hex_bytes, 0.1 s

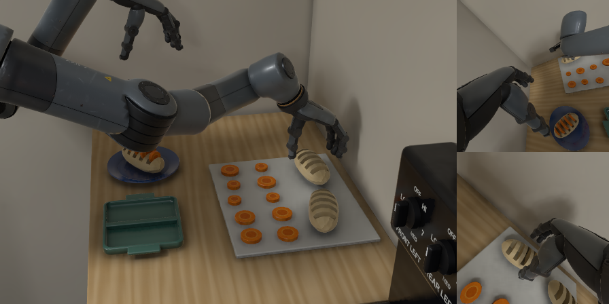R 182 663 1168, 0 100 0, 96 0 30, 76, tips 17 1 124, 28 93 125, 6 93 125, -17 94 121. L -159 450 1213, 0 100 0, -83 0 -56, 96, tips 17 13 122, 29 -106 123, 6 -107 125, -18 -107 121. Base. Camera 1637, 0 50 87, 100 0 0

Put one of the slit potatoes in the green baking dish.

8028008628077F57F6364800800800800800800800800800800800800800800800800800800000800800800800800800800800800800800800800800800
